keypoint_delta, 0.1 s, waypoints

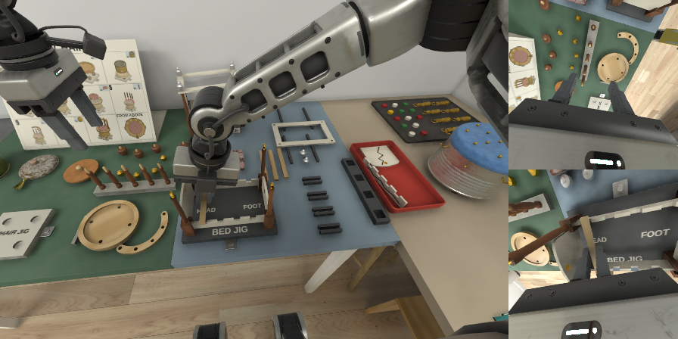R -108 369 245, -24 97 -3, 96 24 10, 11. L -310 236 301, 0 100 0, 10 0 -99, 59. Base. Head -6 49. Camera 443, 0 75 66, 100 0 0

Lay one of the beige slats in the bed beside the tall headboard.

R497505499518505504498498502 L498500499503501501503500501 B500500500 E498499
